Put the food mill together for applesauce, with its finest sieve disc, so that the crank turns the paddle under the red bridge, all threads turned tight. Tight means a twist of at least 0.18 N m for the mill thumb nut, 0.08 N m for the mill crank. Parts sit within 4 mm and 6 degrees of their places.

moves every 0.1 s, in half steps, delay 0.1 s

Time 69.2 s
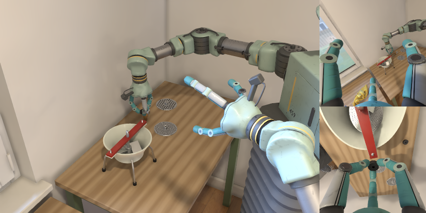C534 R480707550505600501468501595020t500483646i517510647m485510646e543638575 L527610422444507583581483556142t500582647i571459647m429459647e587651328

hold
hold
hold
hold
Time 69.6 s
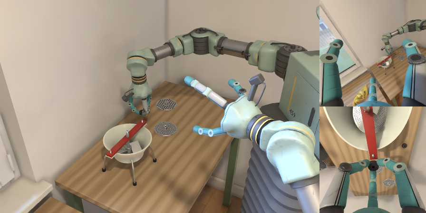C534 R480707549505600501462501593020t500483646i517510647m485510646e543638574 L527610422444507583581483556142t500582647i571459647m429459647e587651328

Rt500513494i481490490m517488490
hold
hold
R504498499
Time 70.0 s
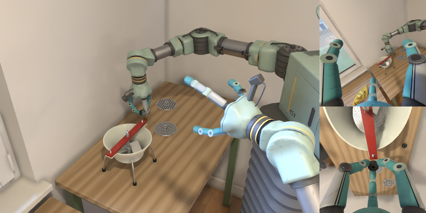C534 R480707549505600501463501593020t500483646i516510646m484509646e543638574 L527610422444507583581483556142t500582647i571459647m429459647e587651328

R504502497
R501506496
R501508494
R501510494
